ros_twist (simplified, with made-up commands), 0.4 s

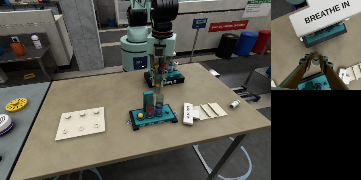R 643 -29 937, 1 0 -100, 50 87 0, 30. Base. Camera 1230 -269 1369, -77 15 -61, 21 98 -2

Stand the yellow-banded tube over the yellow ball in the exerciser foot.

twist: {linear: {x: 0.032, y: -0.025, z: 0.189}, angular: {x: 0.00, y: 0.01, z: -0.17}}
gripper: {position: 0.025}
cmd_vel: {linear: {x: 0.000, y: 0.000}, angular: {z: 0.000}}
